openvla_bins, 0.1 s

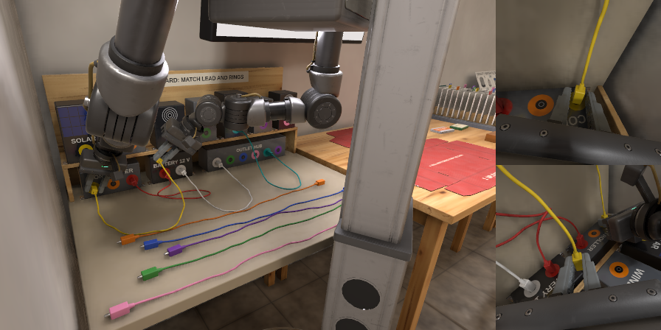R -257 -20 896, -72 62 30, -64 -45 -63, 14. L -439 65 872, -50 72 49, -79 -14 -60, 25. Base. Camera 437, 2 -93 -38

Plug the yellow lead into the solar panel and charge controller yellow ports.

128 128 128 128 128 128 0 130 127 126 128 128 128 57 128 128 128
